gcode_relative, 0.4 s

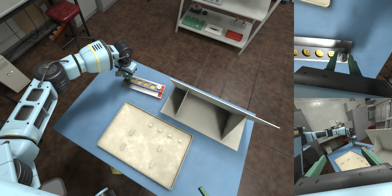R 422 -40 289, 2 100 -7, 100 -2 -4, 110. L 557 567 58, 0 1 -100, -46 89 1, 33. Base. Camera 364 67 783, 26 39 -88, 84 -54 1

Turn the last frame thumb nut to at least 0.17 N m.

T2 G91 G1 X0.0 Y0.0 Z0.0 A-0.2 B-0.1 C43.9 S33.0
